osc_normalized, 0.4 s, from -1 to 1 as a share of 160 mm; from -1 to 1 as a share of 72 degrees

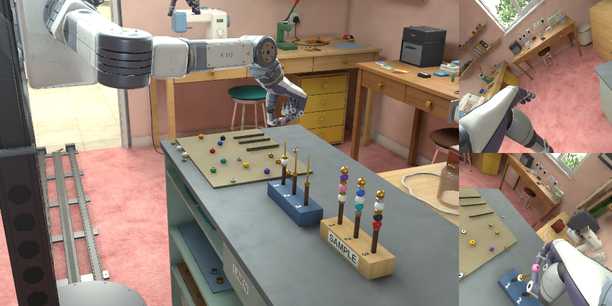R 517 -405 195, 0 0 -100, 96 29 0, 5, tips 18 32 106, 19 60 108, 7 45 64, -10 42 57, -21 41 52. L 500 375 385, 0 0 -100, -96 -29 0, 96, tips 15 12 123, 21 -106 124, 4 -106 125, -13 -107 122, -28 -104 102. Base. Camera -22 -1452 591, 33 87 -37, 93 -36 0

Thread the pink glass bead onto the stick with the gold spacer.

[0.020, -0.051, -0.112, 0.000, 0.000, 0.000, 0.98, 0.000, 0.000, 0.000, 0.000, 0.000, 0.000, 0.000, 0.000, 0.000, 0.000, 0.000, 0.000, 0.000, 0.000, 0.000, 0.000, 0.000, 0.000, 0.000, 0.000, 0.000, -1.00, 0.000, 0.000, 0.000, 0.000, 0.000, 0.000, 0.000, 0.000, 0.000, 0.000, 0.000, 0.000, 0.000, 0.000, 0.000, 0.000, 0.000, 0.000]
